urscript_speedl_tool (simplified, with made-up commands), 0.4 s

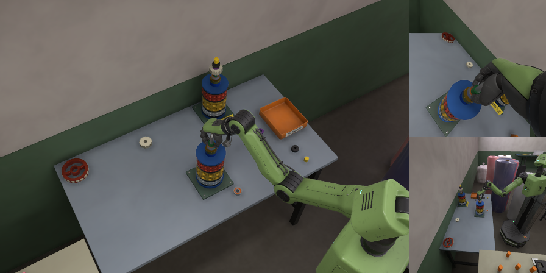R 48 1320 917, -1 100 0, -80 -1 60, 21, tips 14 28 125, 24 63 126, 6 65 126, -10 42 56. Base. Camera 1590, 1 81 58, 100 -2 0

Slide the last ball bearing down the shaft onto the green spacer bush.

speedl(in_tool([0.000, 0.000, 0.000, 0.00, 0.00, 0.00]), a=5)
rq_move(160)
set_thumb([0.002, -0.014, 0.000])
set_index([-0.003, 0.019, 0.000])
set_middle([0.000, 0.014, 0.000])
set_ring([0.000, -0.002, 0.020])
set_base([0.000, 0.000, 0.000])
